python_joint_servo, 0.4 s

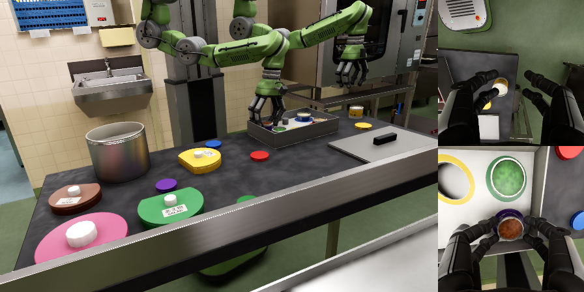R joints -33 -22 77 42 127 128 -96, 419 -16 51, -1 -15 -99, -14 -98 15, 42, tips 19 -29 146, 18 29 146, -18 30 146, -18 -30 147. L joints 29 -12 70 53 57 -144 -69, 456 404 122, 0 0 -100, 14 99 0, 43, tips 19 30 146, 18 -29 146, -18 -30 146, -18 30 146. Torso joints 782. Base. Camera 1144 -656 376, -79 48 -39, 54 84 -7
right.servo_j([-0.568, -0.378, 1.345, 0.734, 2.216, 2.242, -1.682])
right.gripper.move(0.042)
right.move_thumb(0.019, -0.029, 0.146)
right.move_index(0.018, 0.029, 0.146)
right.move_middle(-0.018, 0.030, 0.146)
right.move_ring(-0.018, -0.030, 0.147)
left.servo_j([0.502, -0.203, 1.228, 0.918, 0.998, -2.518, -1.211])
left.gripper.move(0.043)
left.move_thumb(0.019, 0.030, 0.146)
left.move_index(0.018, -0.029, 0.146)
left.move_middle(-0.018, -0.030, 0.146)
left.move_ring(-0.018, 0.030, 0.146)
torso.move(0.782)
base.move(0.000, 0.000, 0.000)

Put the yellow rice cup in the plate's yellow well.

right.servo_j([-0.495, -0.397, 1.570, 0.697, 1.990, 2.553, -1.964])
right.gripper.move(0.046)
right.move_thumb(0.019, -0.030, 0.146)
right.move_index(0.018, 0.031, 0.146)
right.move_middle(-0.018, 0.031, 0.147)
right.move_ring(-0.018, -0.031, 0.146)
left.servo_j([0.375, -0.015, 1.017, 0.866, 0.887, -2.370, -1.195])
left.gripper.move(0.046)
left.move_thumb(0.019, 0.031, 0.146)
left.move_index(0.018, -0.031, 0.146)
left.move_middle(-0.018, -0.031, 0.146)
left.move_ring(-0.018, 0.031, 0.146)
torso.move(0.783)
